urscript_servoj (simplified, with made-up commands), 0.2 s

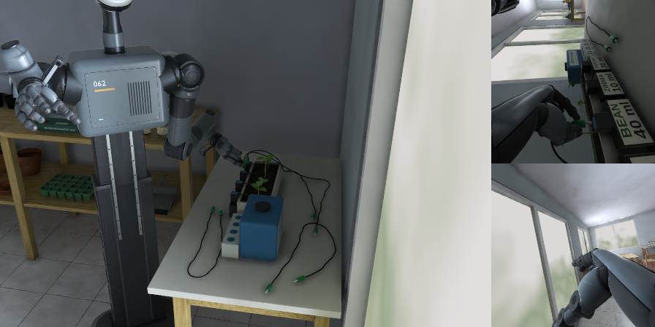R joints -52 100 76 139 -136 46 -56, 504 -207 636, 72 51 -47, 69 -58 44, 96, tips 17 -13 122, 29 106 123, 6 107 125, -18 107 121. L joints -6 -10 138 94 83 -115 -154, -89 495 136, 40 74 -54, -92 32 -23, 1, tips 17 -34 124, 24 -58 125, 6 -45 63, -14 -43 56. Torso joints 848. Base. Camera 1576 -243 997, -82 37 -43, 41 91 1
right: servoj([-0.8997, 1.7436, 1.3286, 2.4174, -2.3708, 0.8032, -0.9768])
right: rq_move(0)
right: set_thumb([0.017, -0.013, 0.122])
right: set_index([0.029, 0.106, 0.123])
right: set_middle([0.006, 0.107, 0.125])
right: set_ring([-0.018, 0.107, 0.121])
left: servoj([-0.1054, -0.1700, 2.4148, 1.6403, 1.4564, -2.0022, -2.6821])
left: rq_move(251)
left: set_thumb([0.017, -0.034, 0.124])
left: set_index([0.024, -0.058, 0.125])
left: set_middle([0.006, -0.045, 0.063])
left: set_ring([-0.014, -0.043, 0.056])
set_torso([0.848])
set_base([0.000, 0.000, 0.0000])

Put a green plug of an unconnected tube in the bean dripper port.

left: servoj([-0.1058, -0.1739, 2.4086, 1.6352, 1.4513, -1.9967, -2.7246])
left: rq_move(255)
left: set_thumb([0.019, -0.042, 0.122])
left: set_index([0.023, -0.049, 0.122])
set_base([0.000, 0.000, 0.0004])
